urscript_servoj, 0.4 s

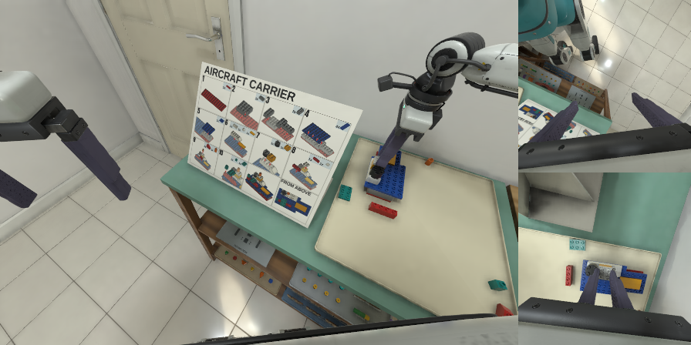R joints 100 59 -105 87 -84 83 -29, 500 -376 93, 1 1 -100, 83 -55 0, 25. L joints 133 60 -109 123 -62 95 -119, 340 251 244, 0 0 -100, 0 100 0, 128. Torso joints 331. Base. Camera 146 -7 495, 64 -6 -77, -9 -100 0
servoj([1.7475, 1.0334, -1.8322, 1.5263, -1.4725, 1.4558, -0.5118]) # right
rq_move(206) # right
servoj([2.3203, 1.0558, -1.8946, 2.1527, -1.0897, 1.6605, -2.0808]) # left
rq_move(0) # left
set_torso([0.331])
set_base([0.000, 0.000, 0.0000])

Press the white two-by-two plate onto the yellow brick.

servoj([1.7468, 1.0273, -1.8354, 1.5212, -1.4738, 1.4636, -0.5110]) # right
rq_move(176) # right
